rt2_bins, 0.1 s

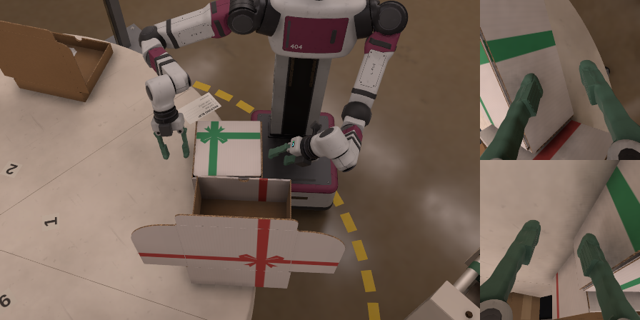R 425 -394 80, 37 15 -92, -4 99 14, 44. L 418 -84 69, -23 -60 -76, -3 79 -61, 44. Camera 1183 -148 1272, -53 -4 -85, -6 100 -1

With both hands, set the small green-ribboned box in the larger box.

0 128 132 128 128 128 128 142 128 124 128 128 128 128 143
